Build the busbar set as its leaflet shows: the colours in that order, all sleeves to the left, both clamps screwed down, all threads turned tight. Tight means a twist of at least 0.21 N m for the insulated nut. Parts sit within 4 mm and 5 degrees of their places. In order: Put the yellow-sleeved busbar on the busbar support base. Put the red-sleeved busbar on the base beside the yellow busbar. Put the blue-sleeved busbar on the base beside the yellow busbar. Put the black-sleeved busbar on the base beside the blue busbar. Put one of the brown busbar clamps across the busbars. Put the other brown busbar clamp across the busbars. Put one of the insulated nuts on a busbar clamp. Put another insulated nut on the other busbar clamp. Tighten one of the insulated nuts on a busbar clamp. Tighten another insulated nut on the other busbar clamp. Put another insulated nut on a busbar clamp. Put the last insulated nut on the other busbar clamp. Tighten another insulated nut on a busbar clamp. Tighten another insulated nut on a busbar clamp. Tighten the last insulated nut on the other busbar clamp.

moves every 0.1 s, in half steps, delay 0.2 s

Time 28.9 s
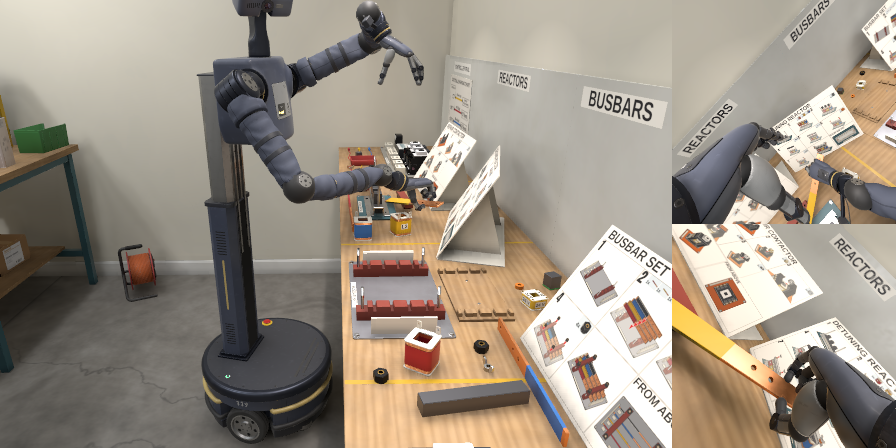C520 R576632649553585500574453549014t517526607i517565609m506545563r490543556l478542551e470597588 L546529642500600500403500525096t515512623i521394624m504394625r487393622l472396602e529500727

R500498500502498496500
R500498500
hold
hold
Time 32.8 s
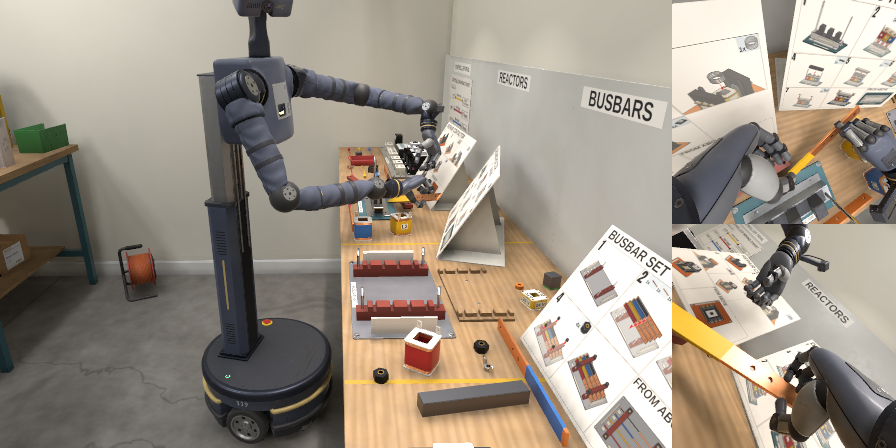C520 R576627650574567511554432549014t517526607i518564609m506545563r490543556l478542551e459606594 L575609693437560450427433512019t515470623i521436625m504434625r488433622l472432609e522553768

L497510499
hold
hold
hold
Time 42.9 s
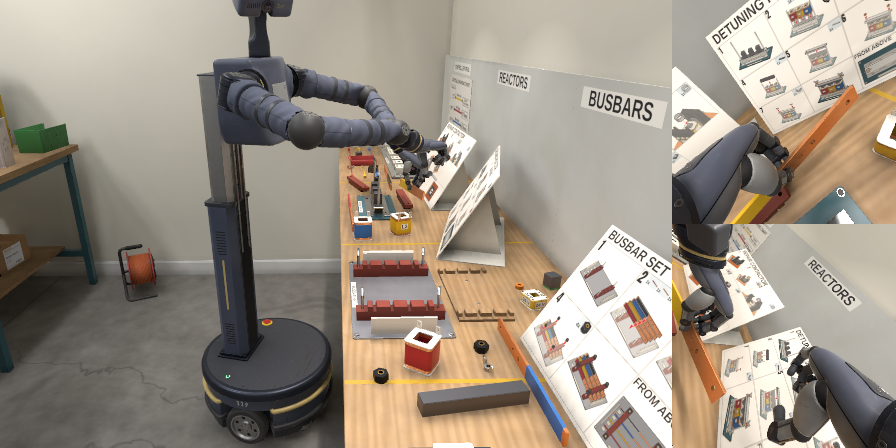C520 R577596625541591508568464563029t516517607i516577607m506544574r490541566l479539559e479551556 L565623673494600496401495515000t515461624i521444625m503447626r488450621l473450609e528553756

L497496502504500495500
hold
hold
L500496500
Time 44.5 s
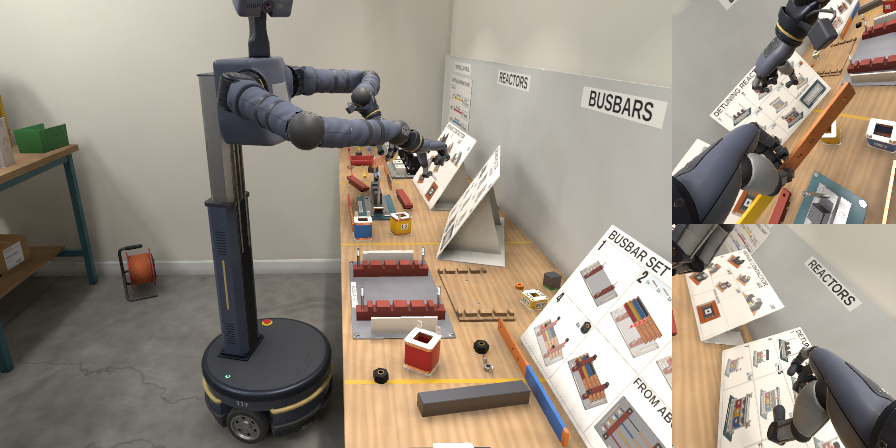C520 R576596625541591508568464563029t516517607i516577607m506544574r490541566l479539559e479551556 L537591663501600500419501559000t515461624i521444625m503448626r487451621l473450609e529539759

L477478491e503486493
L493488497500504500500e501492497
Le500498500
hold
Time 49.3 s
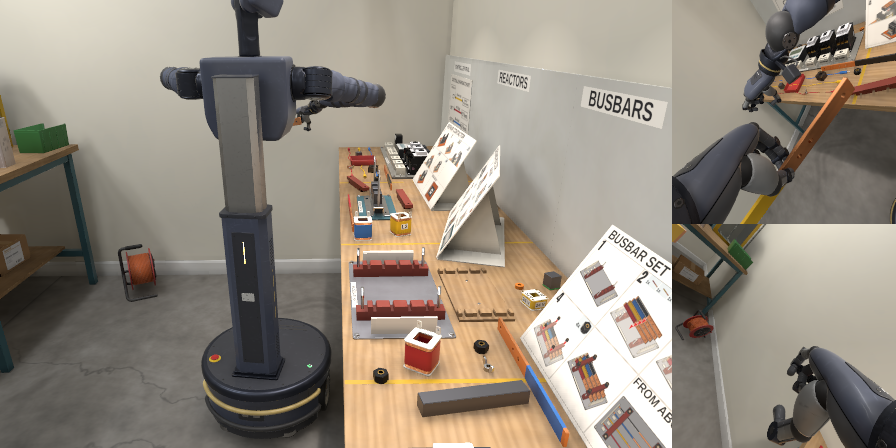C520 R451596834486591539428464559029t516517607i516577607m506544574r490541566l479539559e534551745 L422584782500600500441500419001t515462624i521444625m505448626r488451622l473450609e328534771

B500500518
R503498498 L502496499501502502500 B500500512
B500500506
L502496499500500500500
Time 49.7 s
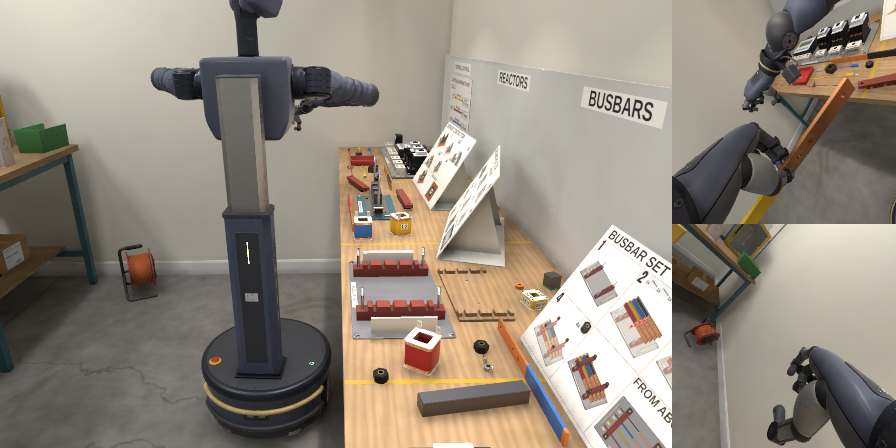C520 R440596836484591538424464554029t516517607i516577607m506544574r490541566l479539559e528551754 L415584782500600500446500416001t515462624i521444625m505448626r488451622l473450609e321534764

hold
hold
R500500500
hold
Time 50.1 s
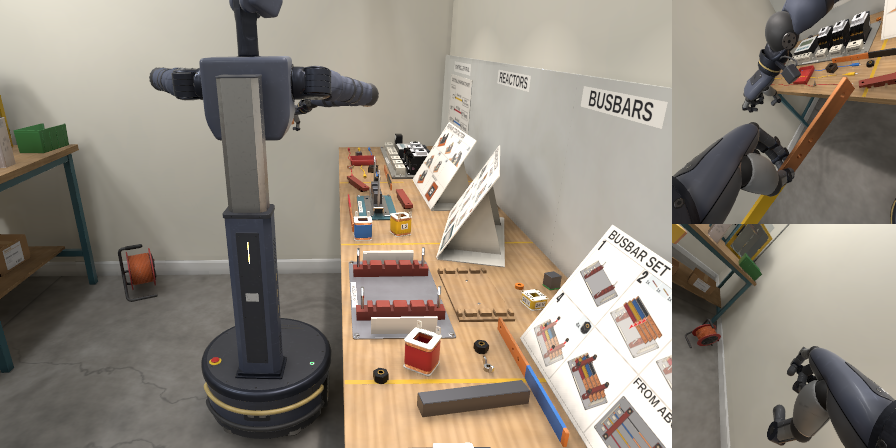C520 R440596836483591538424464554029t516517607i516577607m506544574r490541566l479539559e528551755 L415584782500600500447500415001t515462624i521444625m505448626r488451622l473450609e320534763

hold
hold
B498500500
B493500500
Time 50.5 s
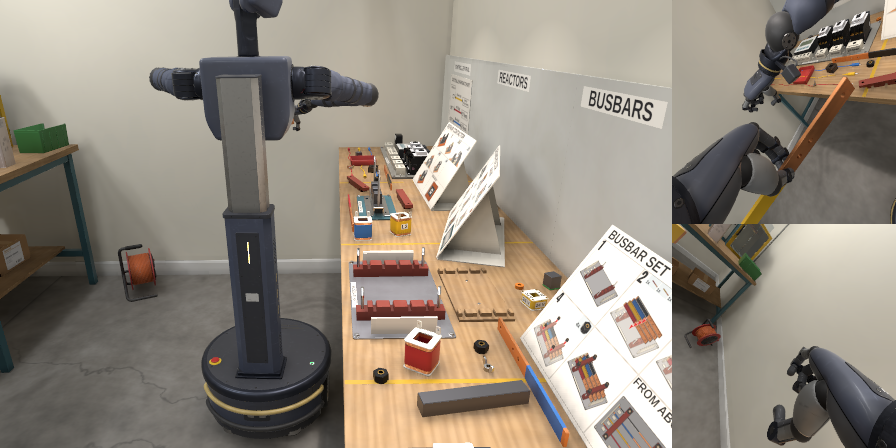C520 R440596836483591538424464554029t516517607i516577607m506544574r490541566l479539559e528551755 L415584782500600500447500415001t515462624i521444625m505448626r488451622l473450609e320534763

B486500500
B478500499
B471500499
B464500499
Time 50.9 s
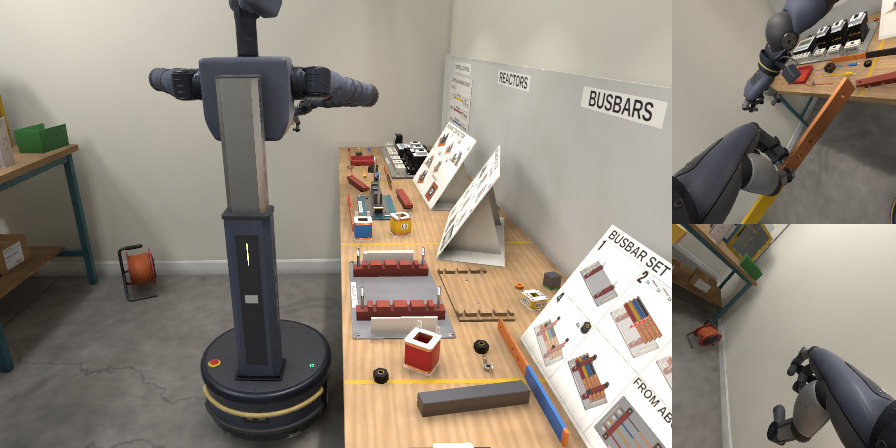C520 R440597831483591538424464554029t516517607i516577607m506544574r490541566l479539559e527551749 L414584777500600500447500415001t515462624i521444625m505448626r488451622l473450609e320534757

B458500499
B453500498
B448500498
B443500498
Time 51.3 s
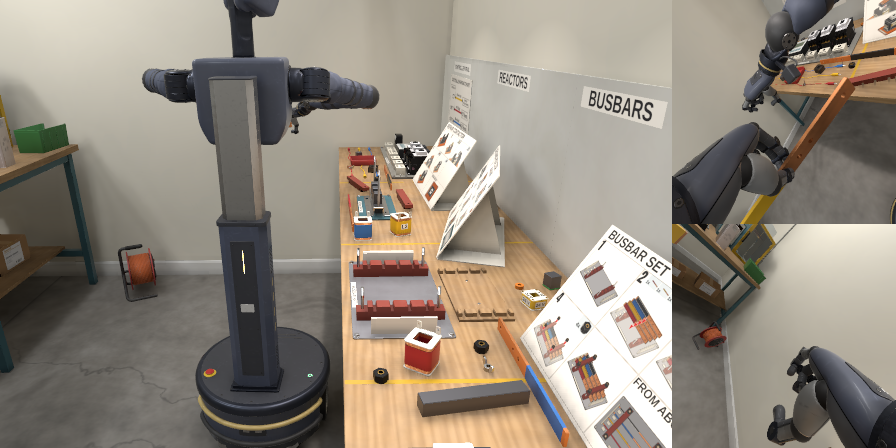C520 R439597812484591538424464554029t516517607i516577607m506544574r490541566l479539559e527551731 L414584758500600500446500416001t515462624i521444625m505448626r488451622l473450609e319534739

B439500498
B435500498
B433500498
B431500498
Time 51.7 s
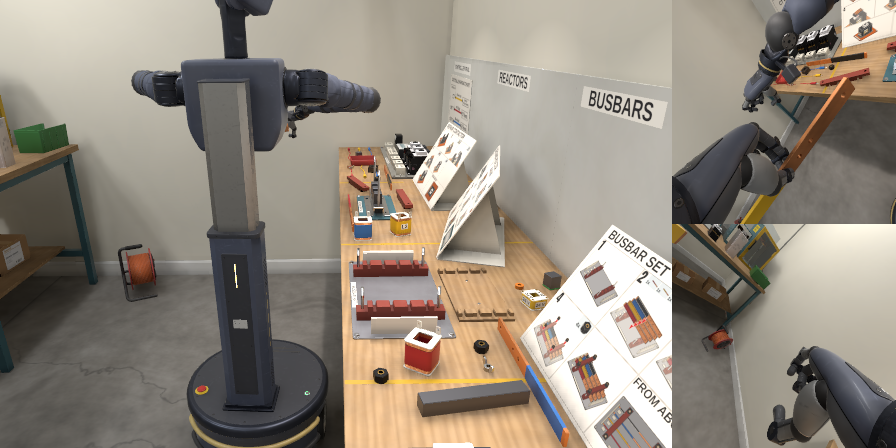C520 R439597785484591538424464554029t516517607i516577607m506544574r490541566l479539559e526551703 L413584731500600500446500416001t515462624i521444625m505448626r488451622l473450609e318534713

B430500498
B429500498
B429500498
B430500498
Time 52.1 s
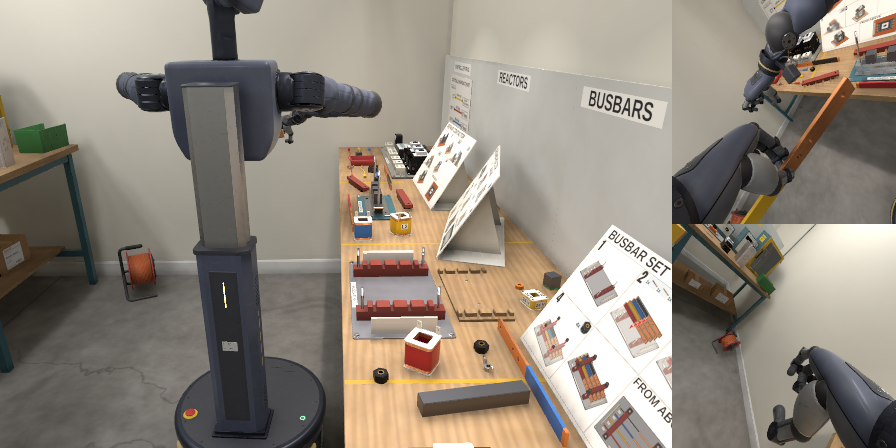C520 R438596754484591538425464555029t516517607i516577607m506544574r490541566l479539559e524551672 L412584700500600500445500416001t515462624i521444625m505448626r488451622l473450609e317534683

B433500498
B435500498
B438500498
B442500498
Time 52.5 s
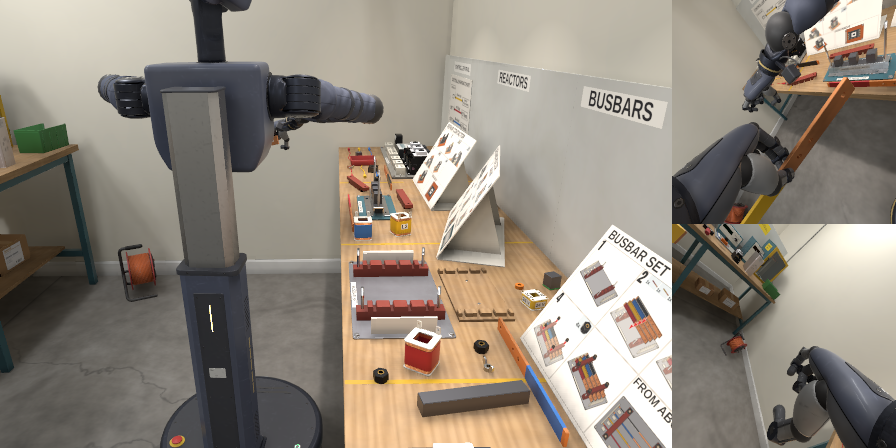C520 R437596727484591539425463555029t516517607i516577607m506544574r490541566l479539559e523551648 L411584673500600500445500416001t515462624i521444625m505448626r488451622l473450609e316534660

B447500498
B451501498
B457500498
B463500500
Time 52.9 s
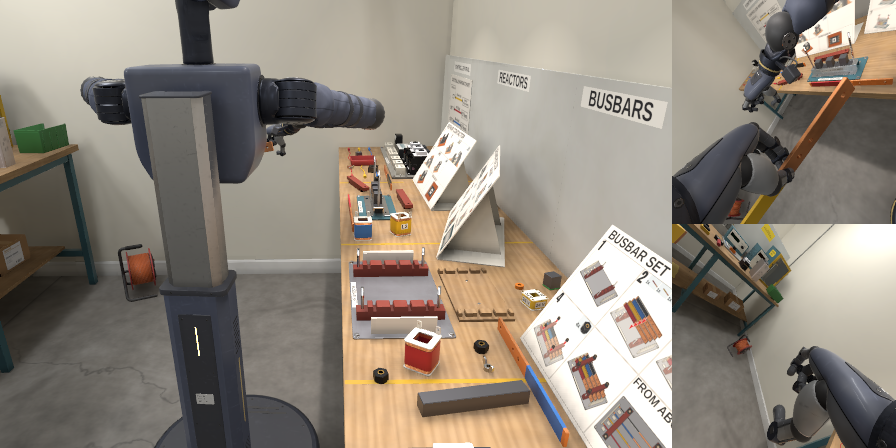C520 R436596699485591539426463556029t516517607i516577607m506544574r490541566l479539559e522551616 L410584646500600500444500417001t515462624i521444625m505448626r488451622l473450609e315534630

B470500501
B477500499
B484500500
Lt500480491i500509496r501503498 B490500500
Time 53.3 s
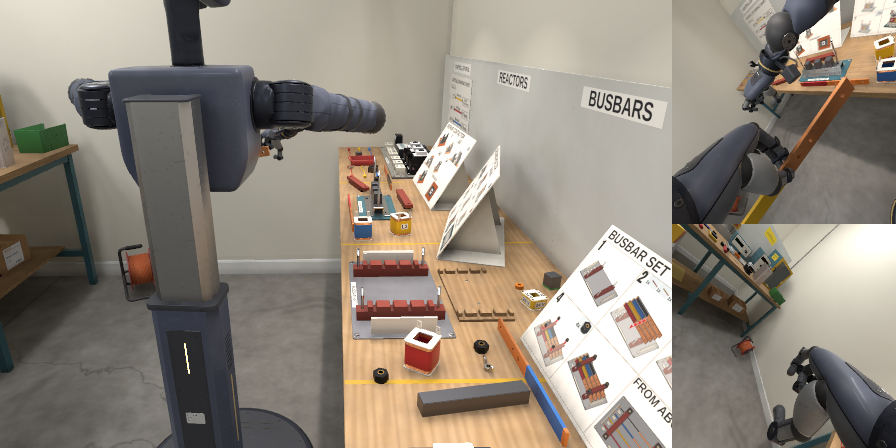C520 R435596685485591539426463556029t516517607i516577607m506544574r490541566l479539559e521551602 L409584632500600500444500417001t515462624i521444625m505448626r488451622l473450609e314534616

B497500499
B500500494
B501500486
Li499509497m499509495r500501499 B500500477
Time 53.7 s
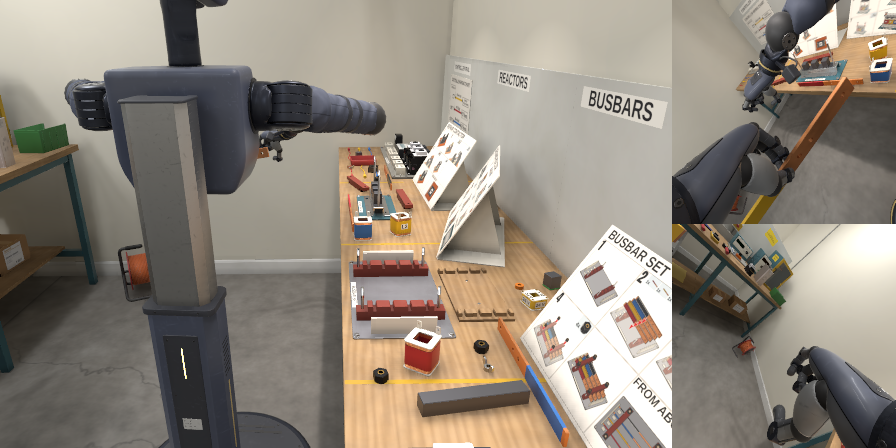C520 R436596683485591539426463556029t516517607i516577607m506544574r490541566l479539559e521551599 L409584629500600500444500417001t515461624i521444625m505448626r488451621l473450609e314534614

R505498497 B500500468
B500500461
L505496497m501507496 B500500454
B500500447
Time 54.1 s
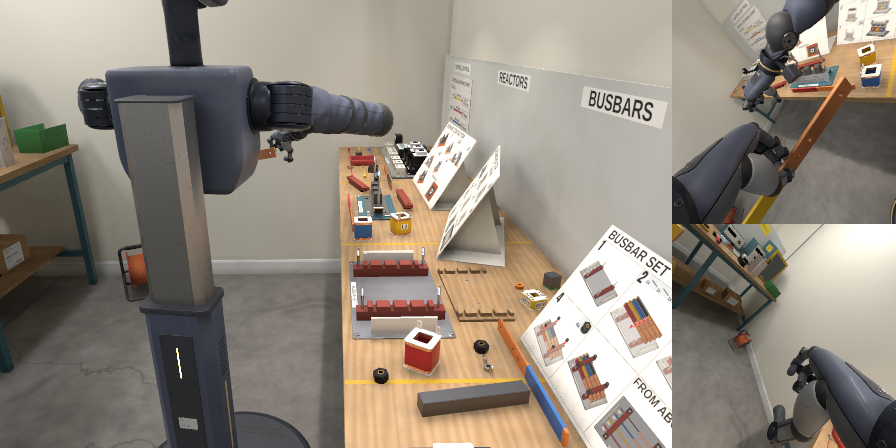C520 R451596680488591540431464563029t516517607i516577607m506544574r490541566l479539559e528551589 L419584630500600500436500423000t515461624i521443625m503448625r488451621l473450609e323534623

R502500499 B500500441
B500500435
B500500431
B500500427
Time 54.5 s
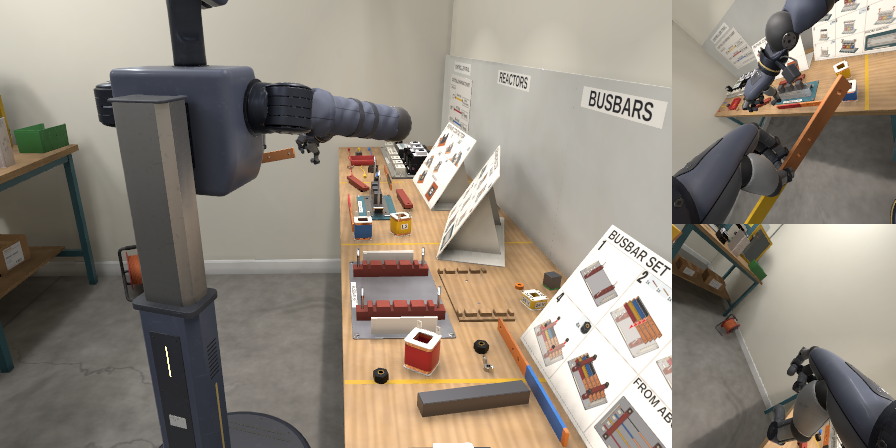C520 R479597671496591541444464574029t516517607i516577607m506544574r490541566l479539559e538551567 L438584627500600500424500435000t515461623i521443625m503448626r488450621l473450609e343534638

B500500424
B500500421
B500500419
R501498497 B499500418
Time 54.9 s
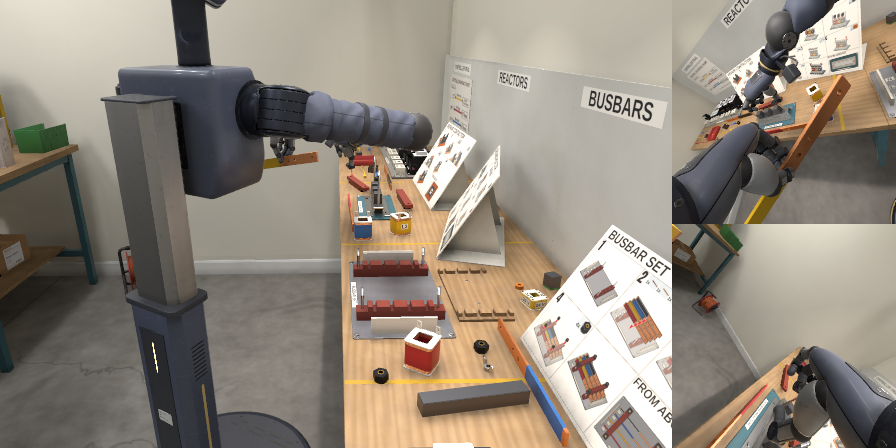C520 R512596652505591541463464585029t516517607i516577607m506544574r490541566l479539559e545551537 L462584618500600500411500455000t515461623i521443625m503448626r488450621l473450609e371534651

B499500419
B500500420
Lt498481492i500511496m501508496 B500500422
B500500425
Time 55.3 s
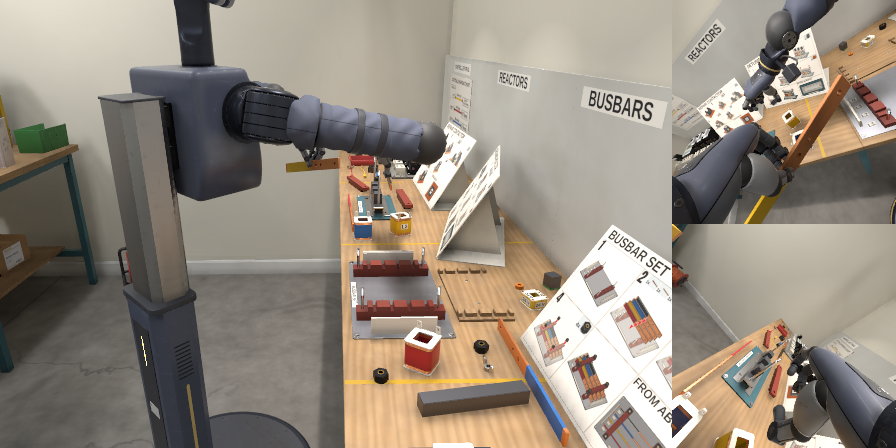C520 R541596623515591539485463592029t516517607i516577607m506544574r490541566l479539559e544551503 L484584603500600500402500479000t515461623i521443625m503448626r488450621l473450609e404534657

B500500430
Li499509496 B500500434
B500500439
B500500445
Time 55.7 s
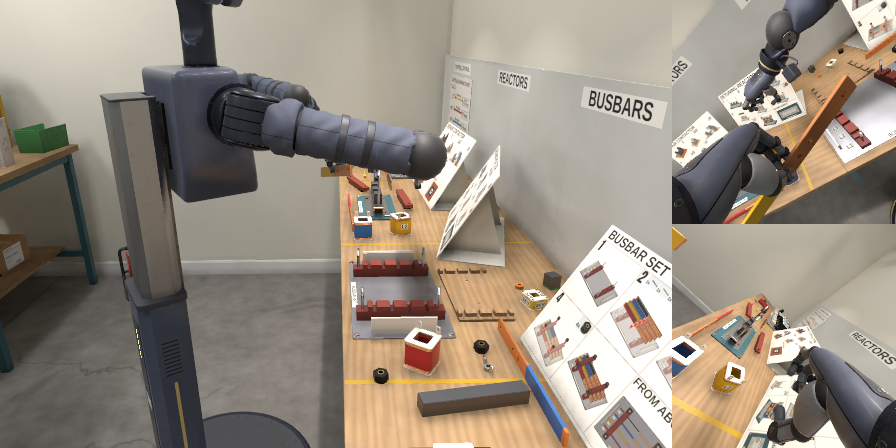C520 R558596596523591535503463593029t516517607i516577607m506544574r490541566l479539559e539551481 L498584588500600500400500498000t515461624i522444625m503447626r488450621l473450609e428534657

R498500501 B500500452
B500500459
R498498504 B500500466
B500500474
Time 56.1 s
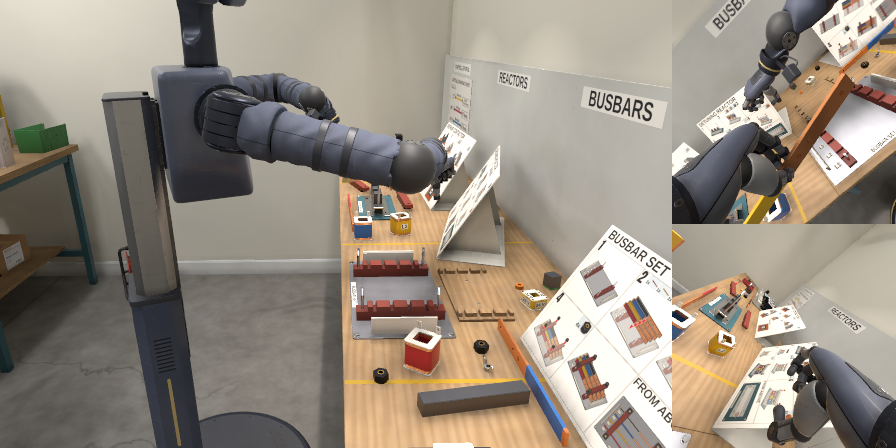C520 R569597570528591530520463591029t516517607i516577607m506544574r490541566l479539559e528551457 L509584572500600500401500516001t515461624i522444625m503447626r488450621l473450609e454534651

L497496502 B500500482
R497498502 B500500491
hold
hold
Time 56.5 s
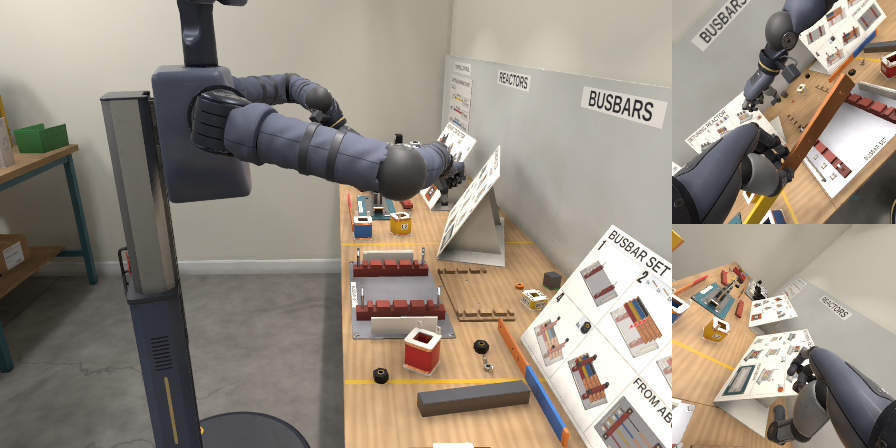C520 R571596561530591529525463590029t516517607i516577607m506544574r490541566l479539559e524551451 L511584566500600500402500522001t515461624i522444625m503447626r488450621l473450609e462534649

hold
R500500500
hold
hold
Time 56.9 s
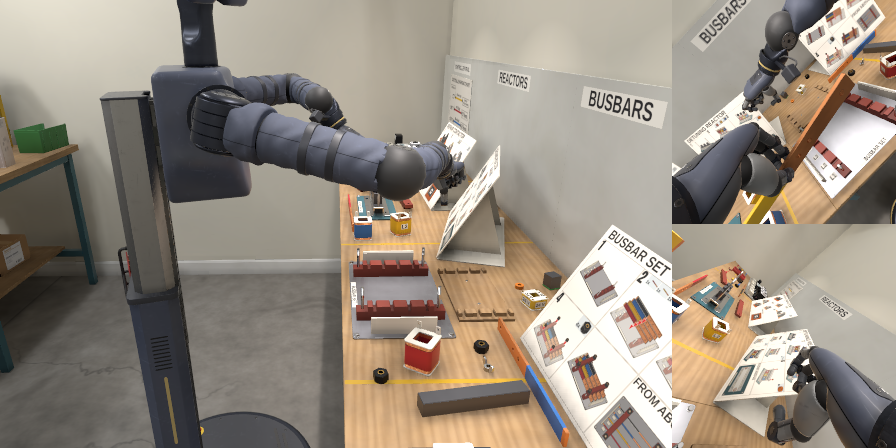C520 R571596561530591529525464590029t516517607i516577607m506544574r490541566l479539559e524551451 L511584566500600500402500522001t515461624i522444625m503447626r488450621l473450609e462534649

Lm502509495
hold
hold
L484510480504500499500
L470528455508500497500
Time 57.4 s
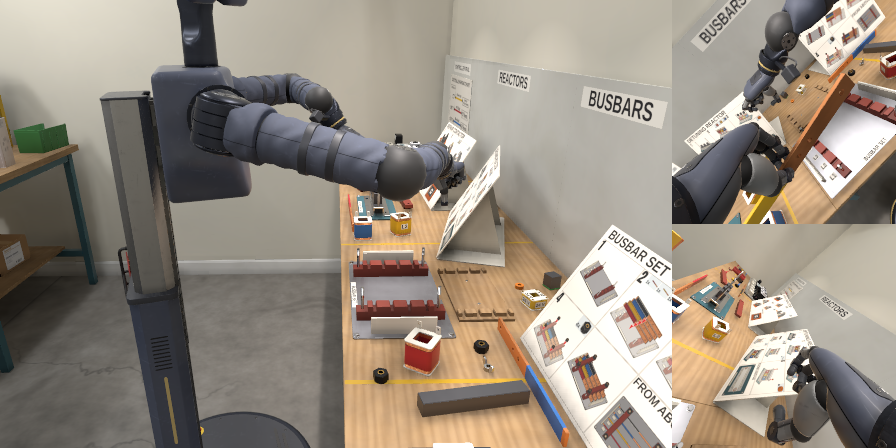C520 R571596561530591529525464590029t516517607i516577607m506544574r490541566l479539559e524551451 L511584566500600500402500522001t515461624i522444625m504447626r488450621l473450609e461534649

L455548429512500497500
L452560412517500496500
L478570399518500495500
L514572396518500495500e584544364
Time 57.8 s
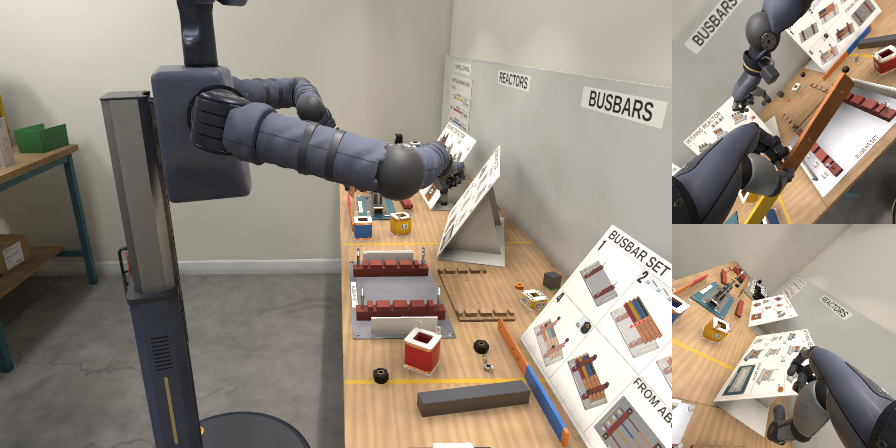C520 R571596561530591528525464590029t516517607i516577607m506544574r490541566l479539559e524551451 L505590558501600505402500521001t515461624i522444625m505447626r488450621l473450609e471538641

L553566404517502496500e561528376
L581558416515502494500e541522393
L593554427514500495500e527524404
L593554437509500496500e508556420
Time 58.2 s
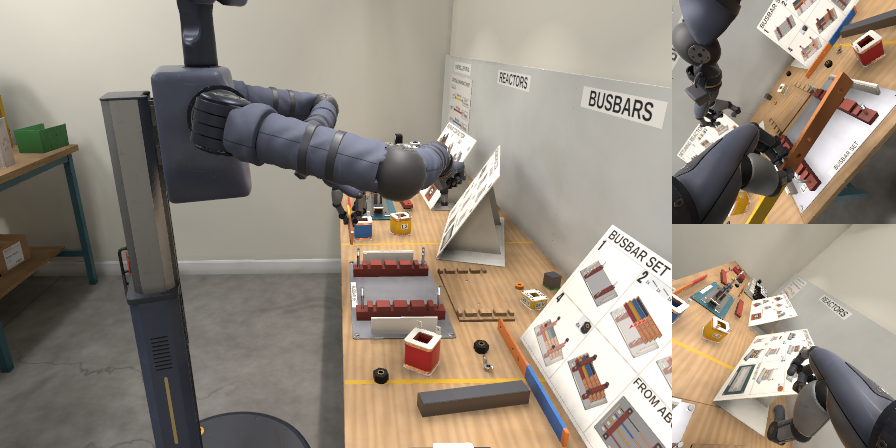C520 R571596561530591529525464590029t516517607i516577607m506544574r490541566l479539559e524551451 L508606537505598519402501522001t515461624i522444625m505447626r488450621l473450609e489547613

L571566455508500497500e487588446
L543578474e473598463
L519570489e467584484
L504554499501502497500e471562496
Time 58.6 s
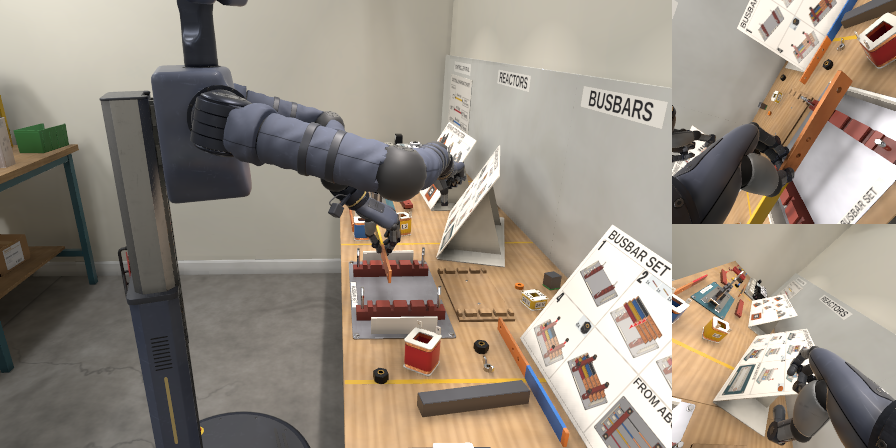C520 R571597561530591529525463590029t516517607i516577607m506544574r490541566l479539559e524551451 L528623522507596528402500521001t515461624i522444625m505447626r488450621l473450609e489565593

L498530504e479540502
Le488522503
L501498502
Lt499481492m500510494
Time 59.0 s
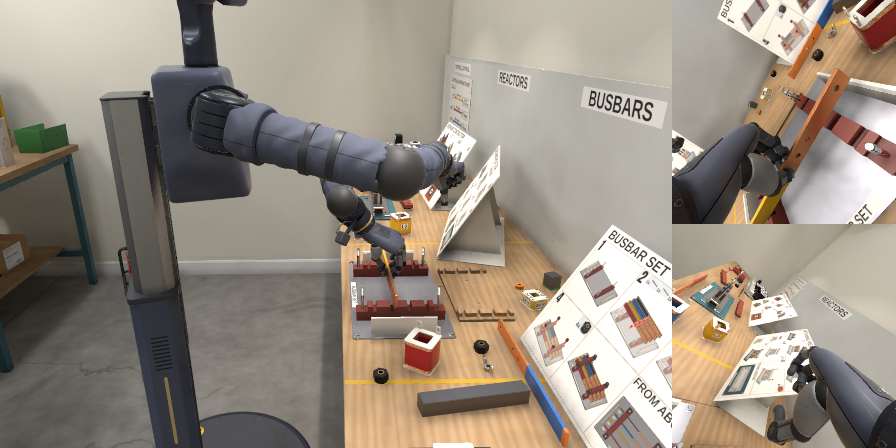C520 R571596561530591529525464590029t516517607i516577607m506544574r490541566l479539559e524551451 L529633522508596528403501522001t515461624i522444625m505447626r488450621l473450609e485574592

hold
L497496499
hold
hold
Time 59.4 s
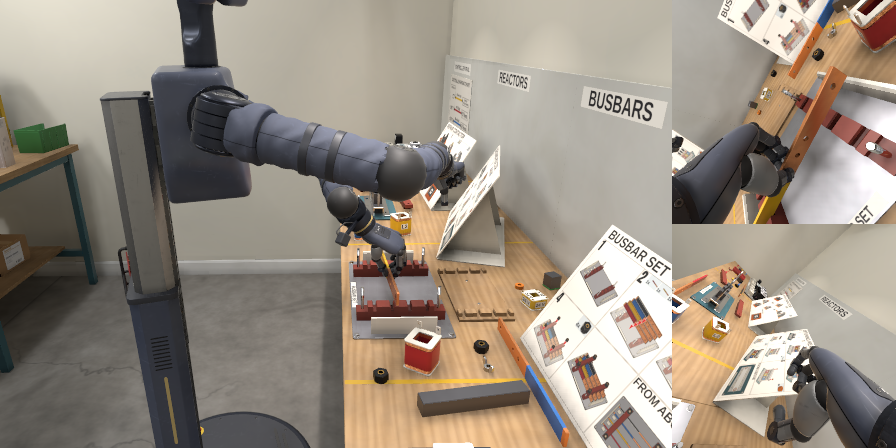C520 R571596561530591529525463590029t516517607i516577607m506544574r490541566l479539559e524551451 L530633522508596528403502522001t515461624i522444625m504448625r488451621l473450609e484575593

L497500499
L494504499500502500500e489516502
L494506499e485522503
L497506499e487520499
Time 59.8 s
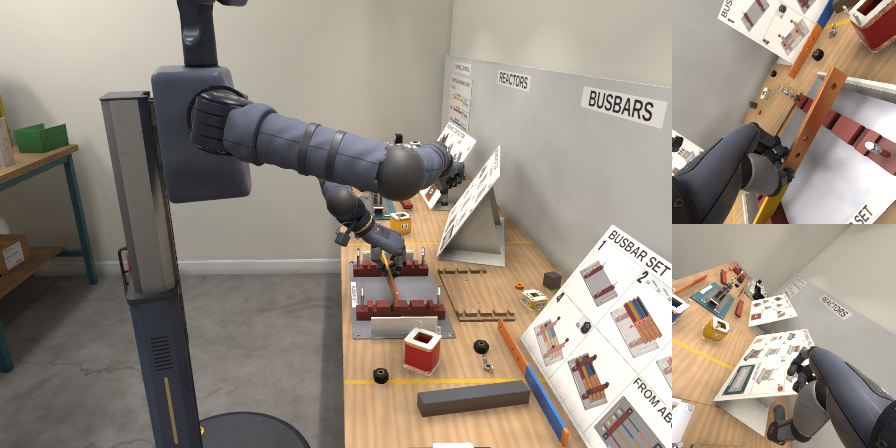C520 R571596561530591529525463590029t516517607i516577607m506544574r490541566l479539559e524551451 L529634522508596528403502523001t515461624i522444625m504448625r488451621l473450609e483577593

L500508500e489518498
L499510498r500500501e488518496
L499510498e486518497
L499510498e486518497
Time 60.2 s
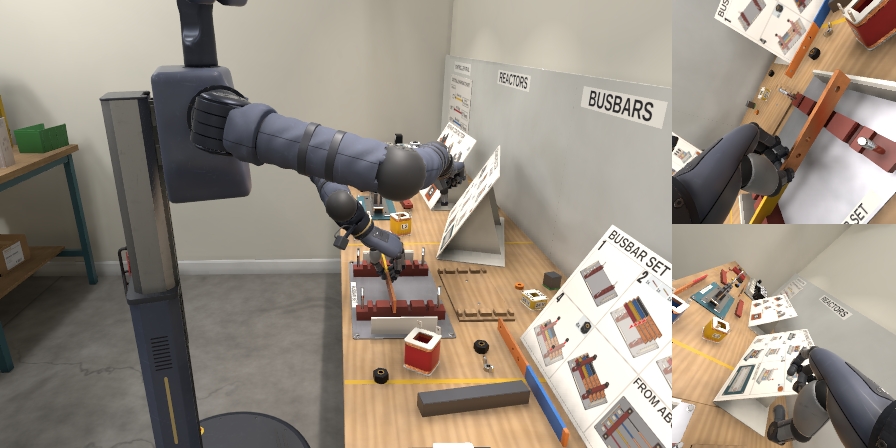C520 R571596561530591529525464590029t516517607i516577607m506544574r490541566l479539559e524551451 L529636522508596528403502523001t515461624i522444625m504448625r488451621l473450609e481580592

Lm501509495r500503499e489516498
hold
L500500500
hold
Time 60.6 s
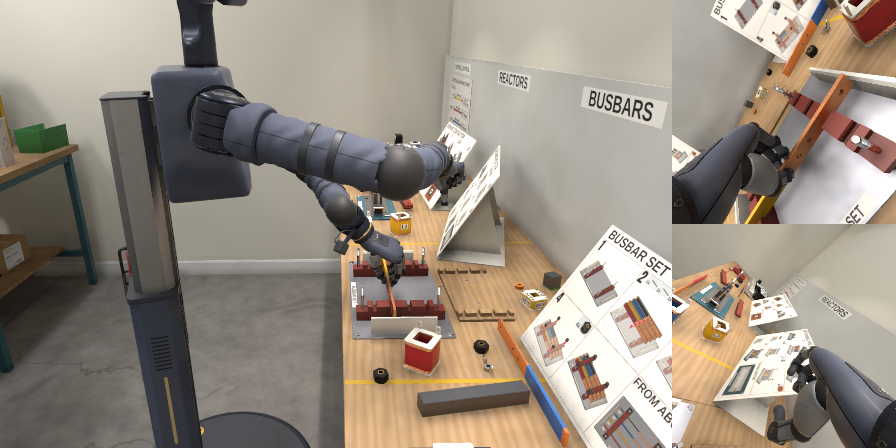C520 R571596561530591529525464590029t516517607i516577607m506544574r490541566l479539559e524551451 L529638521508596528403502523000t515461624i522444625m504448625r488450622l473450609e478584592

hold
R492498474504500507500 L498502501t499485495i499507498m501507497
R484496444511500512500 L498500501t500495498i499502499m500502499r500501500
R475494413517500518500 Lt500501500i500499500m500499500r500499500l500499500
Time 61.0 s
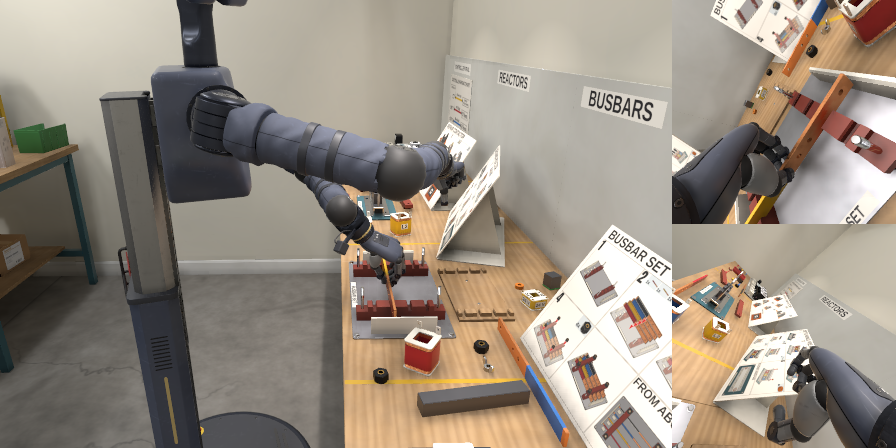C520 R570596561530591529525463590029t516517607i516577607m506544574r490541566l479539559e524551451 L529638521508596528403502523001t515461624i522444625m504448625r487451622l473450609e478584591

R469496393519498521500 L499498498t500502500i500498500m500498500r500498500l500497500
R469494383519496521500e438504397 L499494498t500503500i501497500m500497500r500496500l500496500
R469494383518496517500e423530404 L498488501t500504500i501496500m500496500r500495500l500495500
R468496381516494513500e417530413 L498468501t500506500i500494500m500491500r500486500l500491500
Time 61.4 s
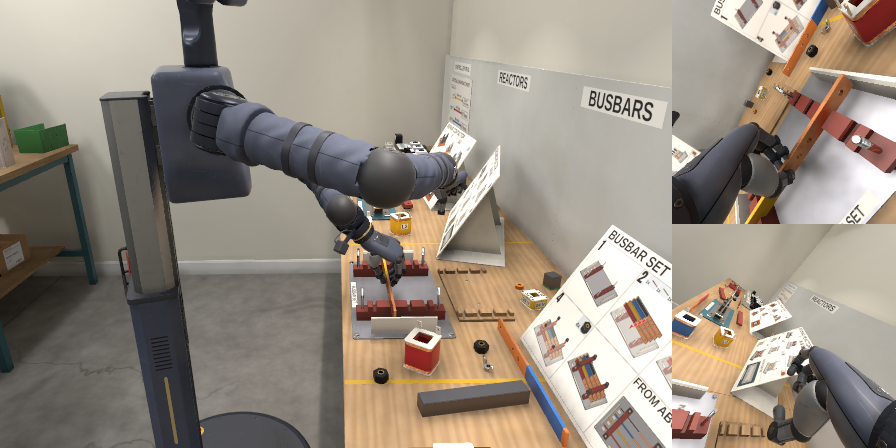C520 R565595541517590540530456585029t516517607i516577607m506544574r490541566l479539559e517548434 L529638521508596528403501523005t515464624i522442625m504446625r487449622l473448609e478584592

R469496376512492511500 L498446501i499497500r500489500
R470496373510492508500 L495424511498496504500i499498500l500493500
R470496373508490504500 L490406524495490511500l500494500
R468496374506490501500 L476416557488476525500
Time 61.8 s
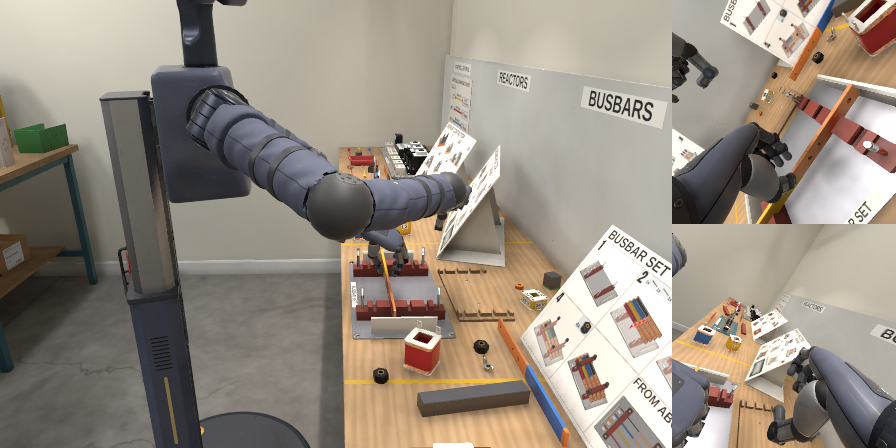C520 R557594511507586551531449581029t516517607i516577607m506544574r490541566l479539559e495552410 L528626522507596527402501522018t515470624i522437625m504437625r487436622l473438609e480581593

R469494376502490499500 L463442592478460539500
R468492377496490498500 L457462616472454541500e472492598
R464490379491490497500 L458472627467456537500e467470626
R458484384481492496500 L463476634466460532500e441480631
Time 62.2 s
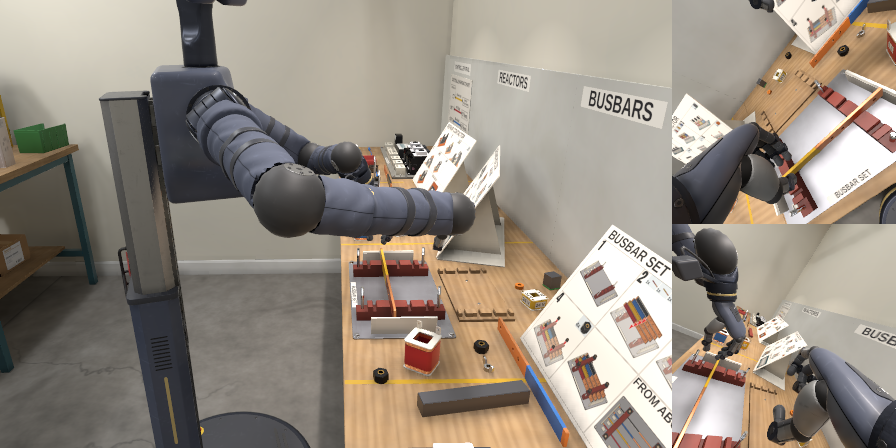C520 R550593483504585553525448582029t516517607i516577607m506544574r490541566l479539559e480542399 L520612539479597510402479499019t515470624i522436625m504436625r487436622l473434609e477579608

R446478394469494497500 L466480636467464527500e416498619
R436470430452500501500 L471484636472470519500e402498609
R430462475441504506500e445406501 L475486635473476513500e397488598
R442464508448506509500 L479490637477480508500
